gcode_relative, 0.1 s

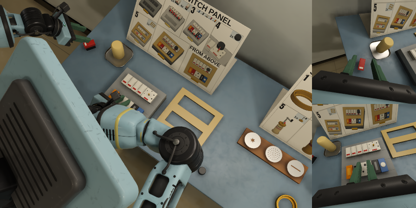R 478 61 94, 71 -3 -70, -5 -100 0, 16. L 605 347 97, 56 -35 -75, -53 -85 0, 43. Base. Camera 247 -248 1082, 27 20 -94, 58 -82 -1

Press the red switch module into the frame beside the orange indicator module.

T1 G91 G1 X0.0 Y0.0 Z-6.4
